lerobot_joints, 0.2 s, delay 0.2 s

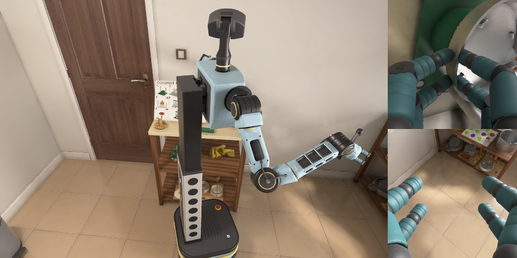R joints 1 36 13 113 -125 63 -106, 557 -340 275, 78 28 -56, 34 -94 0, 66, tips 19 -41 131, 19 41 131, -19 41 131, -19 -41 131. L joints 21 82 -54 52 -50 81 -136, 305 571 107, 0 -53 -85, 0 -85 53, 0, tips 19 8 129, 19 -6 128, -19 -7 128, -19 7 129. Torso joints 848. Base. Camera -278 -926 907, 17 81 -56, 98 -21 0
{"right_j1.pos": 1.4, "right_j2.pos": 36.1, "right_j3.pos": 13.3, "right_j4.pos": 112.6, "right_j5.pos": -125.1, "right_j6.pos": 63.2, "right_j7.pos": -106.1, "right_grip.pos": 59, "right_thumb_x.pos": 18.7, "right_thumb_y.pos": -41.1, "right_thumb_z.pos": 130.6, "right_index_x.pos": 18.6, "right_index_y.pos": 41.0, "right_index_z.pos": 131.0, "right_middle_x.pos": -18.6, "right_middle_y.pos": 41.0, "right_middle_z.pos": 130.9, "right_ring_x.pos": -18.6, "right_ring_y.pos": -40.9, "right_ring_z.pos": 130.9, "left_j1.pos": 20.6, "left_j2.pos": 81.6, "left_j3.pos": -53.8, "left_j4.pos": 51.7, "left_j5.pos": -49.6, "left_j6.pos": 80.8, "left_j7.pos": -135.8, "left_grip.pos": 0, "left_thumb_x.pos": 18.8, "left_thumb_y.pos": 7.8, "left_thumb_z.pos": 129.2, "left_index_x.pos": 18.6, "left_index_y.pos": -5.8, "left_index_z.pos": 128.4, "left_middle_x.pos": -18.6, "left_middle_y.pos": -6.7, "left_middle_z.pos": 128.4, "left_ring_x.pos": -18.6, "left_ring_y.pos": 7.3, "left_ring_z.pos": 128.8, "t1.pos": 847.5, "forward.pos": 0.0, "left.pos": 0.0, "turn_left.pos": 0.0}

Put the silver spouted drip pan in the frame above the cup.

{"right_j1.pos": 1.4, "right_j2.pos": 36.1, "right_j3.pos": 13.4, "right_j4.pos": 112.6, "right_j5.pos": -125.1, "right_j6.pos": 63.2, "right_j7.pos": -106.2, "right_grip.pos": 59, "right_thumb_x.pos": 18.6, "right_thumb_y.pos": -41.7, "right_thumb_z.pos": 130.6, "right_index_x.pos": 18.6, "right_index_y.pos": 41.2, "right_index_z.pos": 131.0, "right_middle_x.pos": -18.6, "right_middle_y.pos": 41.5, "right_middle_z.pos": 130.8, "right_ring_x.pos": -18.6, "right_ring_y.pos": -41.1, "right_ring_z.pos": 130.9, "left_j1.pos": 20.9, "left_j2.pos": 79.8, "left_j3.pos": -53.8, "left_j4.pos": 49.5, "left_j5.pos": -50.3, "left_j6.pos": 81.2, "left_j7.pos": -136.6, "left_grip.pos": 0, "left_thumb_x.pos": 18.5, "left_thumb_y.pos": -10.4, "left_thumb_z.pos": 119.0, "left_index_x.pos": 17.6, "left_index_y.pos": 17.2, "left_index_z.pos": 115.1, "left_middle_x.pos": -19.6, "left_middle_y.pos": 18.4, "left_middle_z.pos": 113.3, "left_ring_x.pos": -19.6, "left_ring_y.pos": -21.6, "left_ring_z.pos": 106.9, "t1.pos": 847.6, "forward.pos": 0.2, "left.pos": -0.1, "turn_left.pos": 0.0}
